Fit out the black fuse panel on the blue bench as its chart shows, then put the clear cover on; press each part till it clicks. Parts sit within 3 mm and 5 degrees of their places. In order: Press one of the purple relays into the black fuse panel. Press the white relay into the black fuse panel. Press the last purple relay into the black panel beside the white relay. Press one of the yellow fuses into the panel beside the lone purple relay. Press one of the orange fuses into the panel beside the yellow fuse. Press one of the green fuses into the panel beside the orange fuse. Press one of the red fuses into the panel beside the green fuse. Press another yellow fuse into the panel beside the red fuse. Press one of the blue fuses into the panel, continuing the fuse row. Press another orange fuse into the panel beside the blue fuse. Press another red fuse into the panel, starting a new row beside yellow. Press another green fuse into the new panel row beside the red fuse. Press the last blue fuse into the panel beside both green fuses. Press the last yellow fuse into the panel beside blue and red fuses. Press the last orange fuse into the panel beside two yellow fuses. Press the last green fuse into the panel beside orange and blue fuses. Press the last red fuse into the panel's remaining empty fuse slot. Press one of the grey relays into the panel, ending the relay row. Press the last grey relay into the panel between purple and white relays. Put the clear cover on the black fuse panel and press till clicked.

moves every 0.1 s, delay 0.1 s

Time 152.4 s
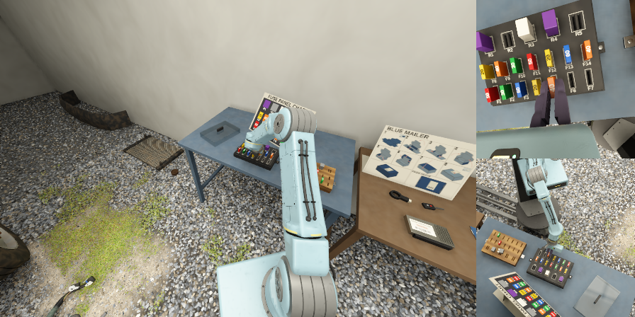C543 R532657434529582549586500449008e539559352 E488543

R499507500e503505503
R500503499e504503502
Re502501501
hold
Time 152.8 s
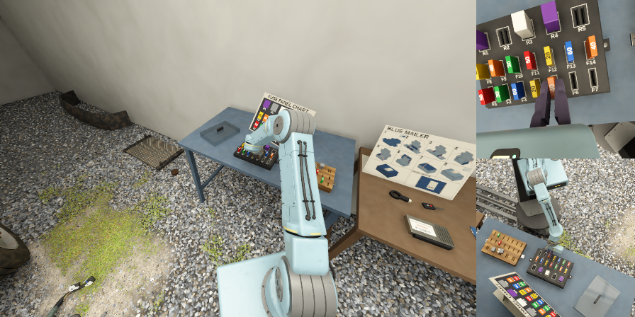C543 R532660434529582549586500449008e539562354 E488543

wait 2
R500503500500500501500
R500506500
R500508500
R499508500
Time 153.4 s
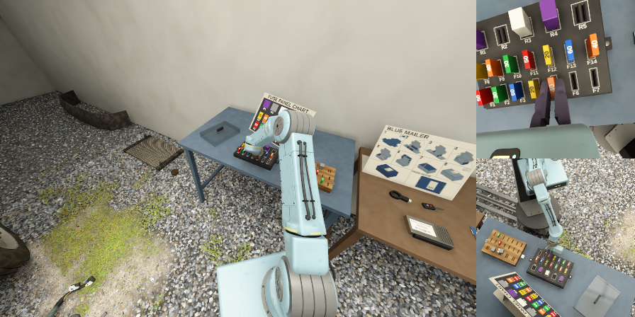C543 R532661434528582549586501449008e539562354 E488543

R500509500
R500512500
R500515500
R500518500
